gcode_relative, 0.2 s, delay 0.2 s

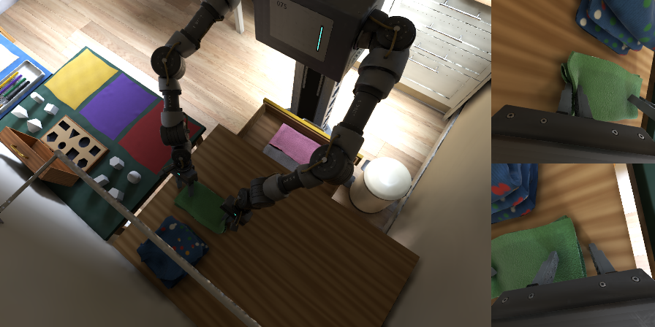R 701 -130 801, 44 16 -88, 0 -98 -18, 58. L 695 84 804, 44 -32 -84, 0 -93 36, 7. Base. Camera 775 355 1949, -25 -28 -93, -61 79 -8

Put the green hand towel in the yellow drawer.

T1 G91 G1 X-0.4 Y4.5 Z-0.3 A1.2 B0.2 C0.0 S49.9
T2 G91 G1 X0.0 Y0.0 Z0.0 A0.0 B0.0 C0.0 S4.9
